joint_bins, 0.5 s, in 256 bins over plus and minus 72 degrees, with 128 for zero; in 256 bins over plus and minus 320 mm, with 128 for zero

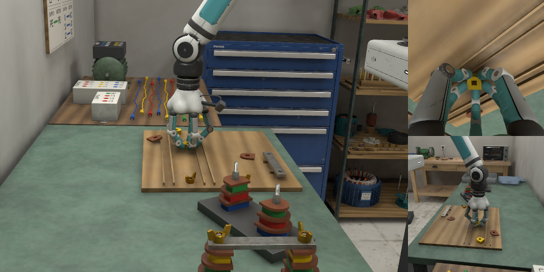R joints 18 55 93 0 33 -17, 594 -170 30, -1 0 -100, 100 0 -1, 24, tips 0 -25 144, 19 -8 146, 11 13 145, -11 14 145, -21 -8 146. Torso joints 763. Base. Camera 671 1071 451, -9 -95 -31, -100 9 4

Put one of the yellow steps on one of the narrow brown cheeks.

128 122 131 128 131 128 15 128 128 128 128 128 128 128 128 128 128 128 128 128 128 128 128 128 128 128
